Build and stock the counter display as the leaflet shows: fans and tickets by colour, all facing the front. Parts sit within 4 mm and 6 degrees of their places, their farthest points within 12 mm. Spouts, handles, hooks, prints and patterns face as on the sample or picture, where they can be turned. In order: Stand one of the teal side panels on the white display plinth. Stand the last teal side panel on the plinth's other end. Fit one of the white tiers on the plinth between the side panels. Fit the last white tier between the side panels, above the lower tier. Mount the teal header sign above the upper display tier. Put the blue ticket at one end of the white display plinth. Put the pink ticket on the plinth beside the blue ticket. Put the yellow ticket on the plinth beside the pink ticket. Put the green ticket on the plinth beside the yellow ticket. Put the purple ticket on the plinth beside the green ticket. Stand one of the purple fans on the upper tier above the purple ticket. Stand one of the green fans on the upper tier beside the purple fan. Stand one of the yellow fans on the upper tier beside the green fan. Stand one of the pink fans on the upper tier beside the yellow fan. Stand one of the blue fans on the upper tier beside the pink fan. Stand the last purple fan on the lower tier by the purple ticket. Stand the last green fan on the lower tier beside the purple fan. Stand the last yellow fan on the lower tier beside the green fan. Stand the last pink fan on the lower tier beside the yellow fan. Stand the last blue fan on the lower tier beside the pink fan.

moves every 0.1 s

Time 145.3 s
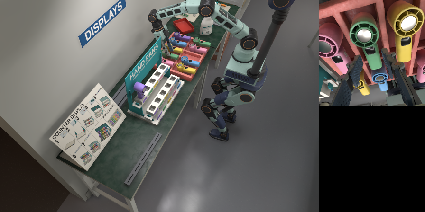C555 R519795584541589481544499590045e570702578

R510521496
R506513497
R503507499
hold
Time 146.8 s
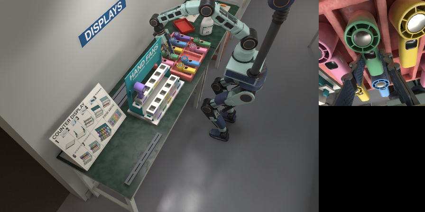C555 R521799583541589481544499590034e571701578

R501475499500500501500
R503468496501500502500
R510467485503500507500
R516471473506500512500
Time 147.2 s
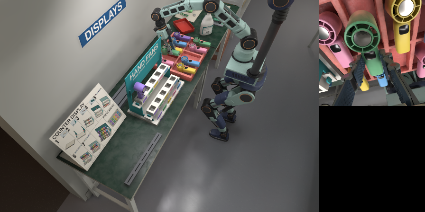C555 R522789581538591482545499590034e578691575

R518477464508500515500
R516483459509500516500
R512487457508500516500
R508489455508500516500
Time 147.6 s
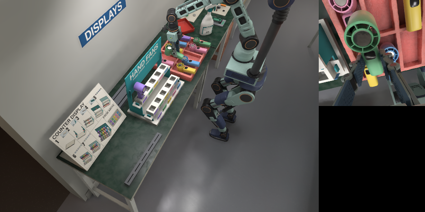C555 R530780563512599495545499589034e600672563

R504490454508500516500
R500490454508501516500
R496490453508501516500
R493491453508500516500
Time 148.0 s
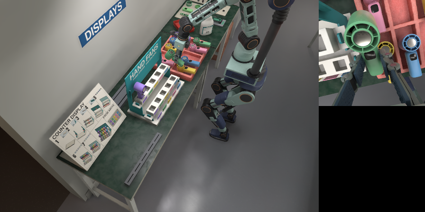C555 R531776545491599507546498589034e615666556

R489492453508500517500
R487491454508500517500
R484491456508500517500
R481491456508501517500
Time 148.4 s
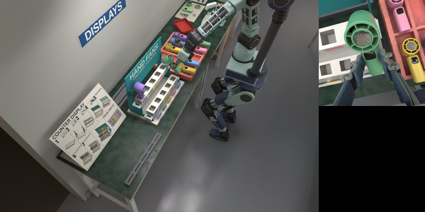C555 R525772523464591521546498589034e618667547

R479491458508501517500e496511465
R477490458508500517500
R476490460508500517500
R473490461509500518500
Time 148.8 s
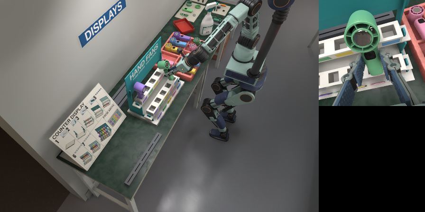C555 R517769507446578530547499588034e615673531

R471489462509500518500
R470489464509500518500
R468490468508500517500
R466490470508500517500
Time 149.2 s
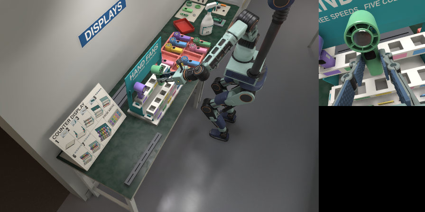C555 R502764489427554541548499588034e611685513

R464493475508500516500
R465496481507499514500
R473502492504499509500
R482505501502500504500
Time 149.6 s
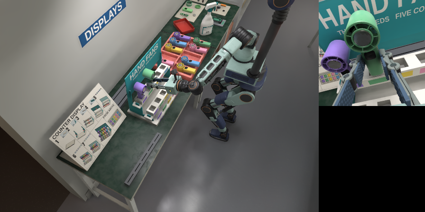C555 R488763480418535545548500588034e605700501

R491504504501500501500
hold
R501500501
hold
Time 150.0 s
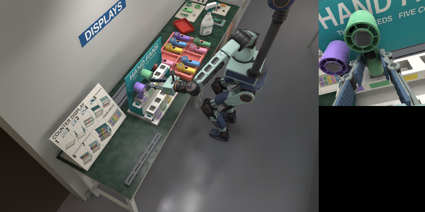C555 R486764481418534545548500588034e604702501

hold
hold
R498503500
R495506500499500500500
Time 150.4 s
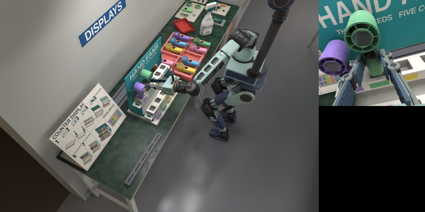C555 R485765481418535545548500588034e604702500

R496510500
R499512501
R500516500
R500517500
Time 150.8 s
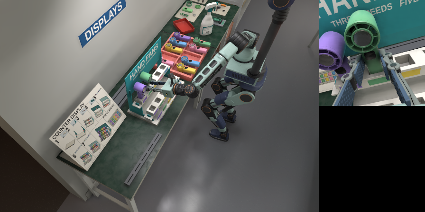C555 R485771481418535545548501588034e602705499

R500515500
R500511500500500499500
R500505500
R501501500
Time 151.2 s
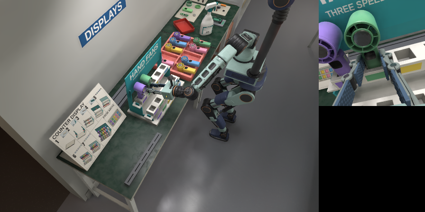C555 R485775481418535545548500588034e602708498

hold
hold
hold
R500500500500500500511
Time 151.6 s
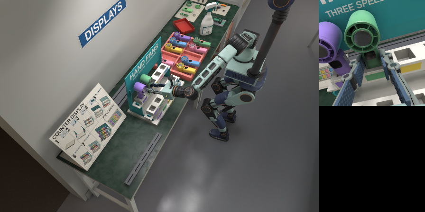C555 R485775482418535545548500588034e602708498

hold
hold
hold
hold
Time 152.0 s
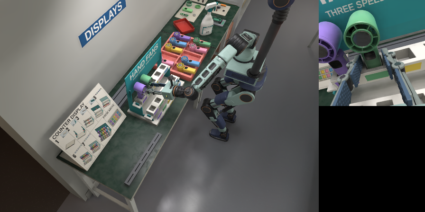C555 R485775482418535545548500588045e602708498

hold
hold
hold
hold
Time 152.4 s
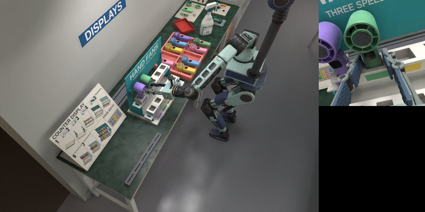C555 R485775481418535545548500588045e602708498

hold
R506498497
R512495493
R520491488
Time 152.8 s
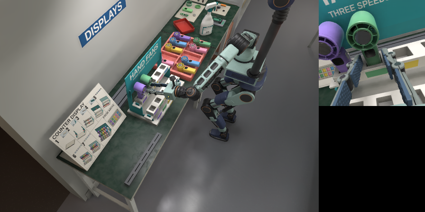C555 R488773480418535545548500588045e603706498

R525490487499500499500
R530491492498500495500
R531492499495500491500
R528499511493500487500
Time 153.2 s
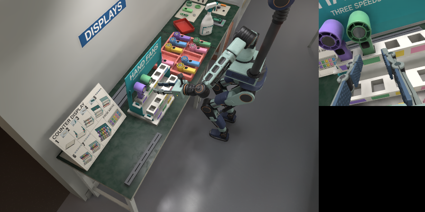C555 R500770477420542543548500588045e610698501

R525505521492500484503
R521509528491500482503
R518510530491500482500
R515510530491500482500
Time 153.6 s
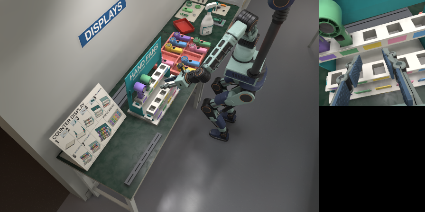C555 R510774489435568534547500588048e611683515

R515510531491500482500
R515510532491500482500
R515509531492500483500
R515508531492500483500
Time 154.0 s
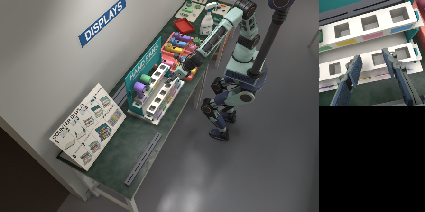C555 R517778502455586524546499589048e609675531

R516507532491500482500
R516507532491500482500
R516507531492500482500
R517507532492500482500
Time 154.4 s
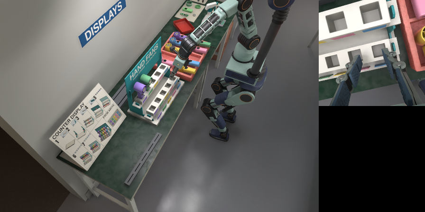C555 R524781516479597512546499589048e607672544

R516505531491500483500
R517505532491500482500
R517506531491499482500
R517506531492499483500
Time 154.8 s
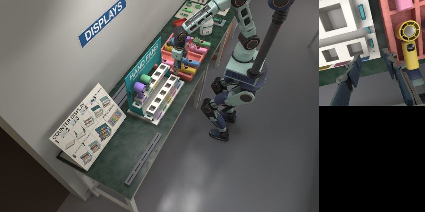C555 R530782527501600500545500589048e603672554

R518505532492500483500
R518505530491500483500
R519506530491499482500
R519508529492499483500
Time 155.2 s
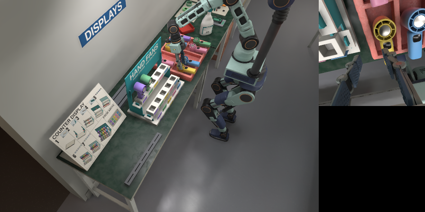C555 R539785542530594485544500590048e596675563

R517509525493500485500
R513510518496500490500
R509510512498500495500
R505506505
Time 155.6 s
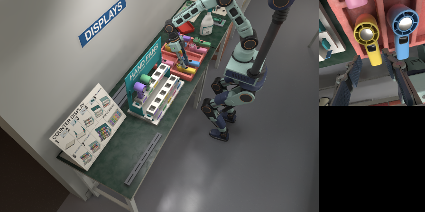C555 R544789549541589479544501590048e590680568

hold
hold
hold
R503505498
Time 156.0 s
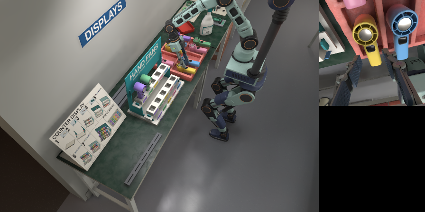C555 R544789549541589479544500590048e590680569

R506511497
R510519495
R511523494501499500500
R510520495
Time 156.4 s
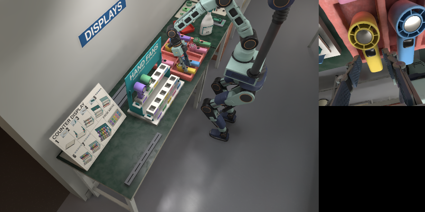C555 R549797547541589481543499590048e589680568

R507514497500500500500
R504507499
hold
hold
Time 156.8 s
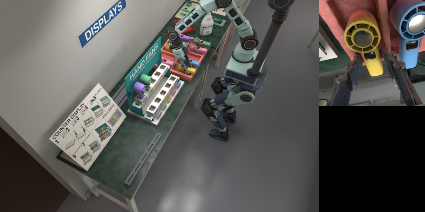C555 R550800547541589480544500590048e588681568

R499499500500500500476
hold
R500500500
hold
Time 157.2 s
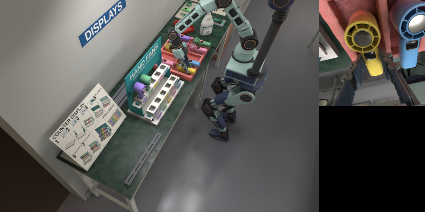C555 R550800547541589480544500590034e588681568

hold
hold
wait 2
R500494500
R500486500
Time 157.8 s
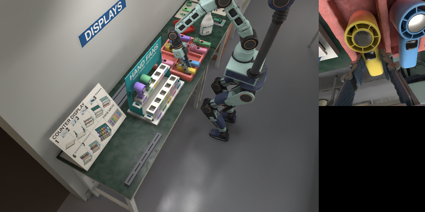C555 R550799547541589480544500590034e588681568

R499477498500500501500
R499473495501500502500
R496477485504500506500
R494485476506500511500
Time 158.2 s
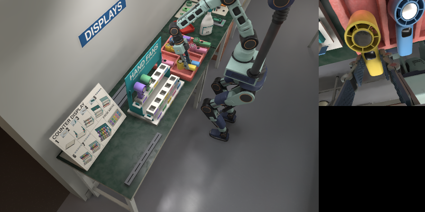C555 R549789544537591482544500590034e595676566

R491490470508500515500
R489492470508501516500
R488493469508501517500
R487493469508500517500
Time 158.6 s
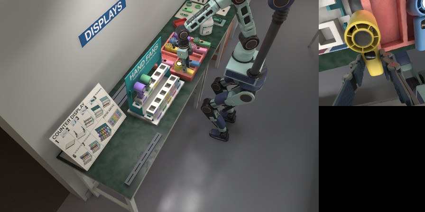C555 R545786531515599494545499589034e605670558

R486492470508500517500
R485492471508500516500
R485491472508500516500
R484491472508500517500
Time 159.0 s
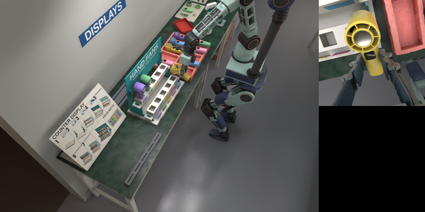C555 R539783518490599507545498589034e611668550

R482490473508501517500
R481489474508501517500
R480487474508500517500
R480486476509500517500
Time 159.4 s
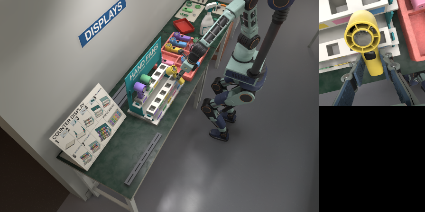C555 R531778506466592519546499589034e613670541

R478486479509500517500
R476486479508500518500
R476485483508501517500
R475483485509501517500
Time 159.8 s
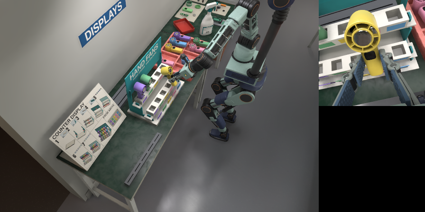C555 R521772498444577531547499588034e613674530

R473483488509500517500
R472484491508500517500
R471484495508500517500
R470486498509500517500
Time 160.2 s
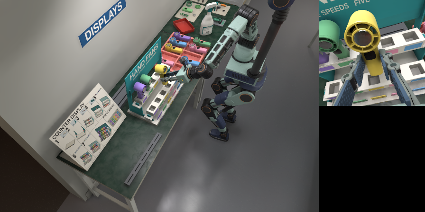C555 R508765494428556540548499588034e611680519

R470490503508500517500
R472495507507500515500
R479501508505499509500
R486505507503499505500
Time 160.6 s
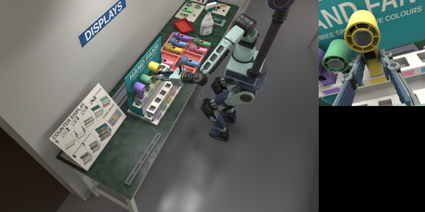C555 R496763496418536545548500588034e608688511

R493504505
hold
hold
hold
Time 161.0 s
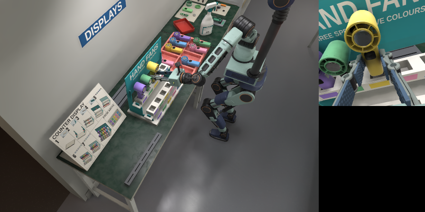C555 R494764497417534545548500588034e608689511

R498503500
R496507500500501499500
R496511500
R498512500
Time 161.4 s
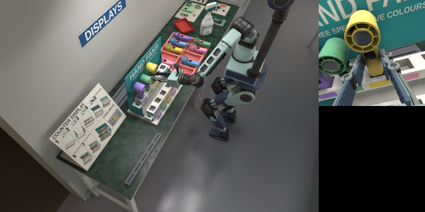C555 R493767497418535546549500587034e606691510

R500514500
R501517500
R500516499500499500500
R500511499
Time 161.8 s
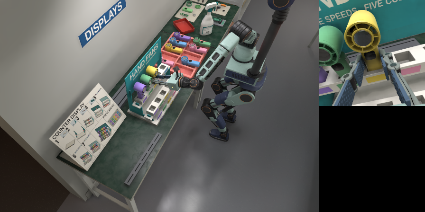C555 R493773497418535545548500588034e604694507

R501505500
R501502500
hold
hold
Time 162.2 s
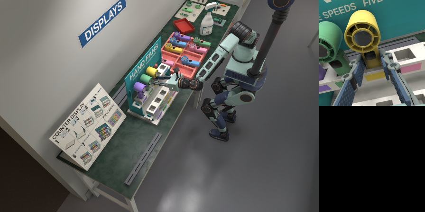C555 R493775497418535545548500588034e604695507

R500501500499500499511
hold
R500501500500500500500
hold
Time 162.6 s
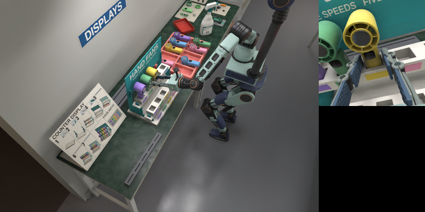C555 R493775497418535545548500588045e604695507

hold
hold
hold
hold
